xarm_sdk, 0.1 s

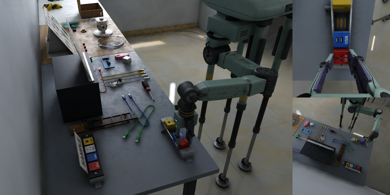R 655 279 823, 0 0 -100, -97 22 0, 40. Base. Camera 1229 904 1632, -43 -70 -57, -85 53 0
arm.set_servo_cartesian([655.1, 278.6, 823.0, 179.9, 0.1, -102.9])
arm.set_gripper_position(285)
base.move(0.0, 0.0, 0.0)

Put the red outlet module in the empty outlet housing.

arm.set_servo_cartesian([655.1, 278.6, 817.0, 179.9, 0.1, -102.9])
arm.set_gripper_position(252)
base.move(0.3, 0.1, 0.0)
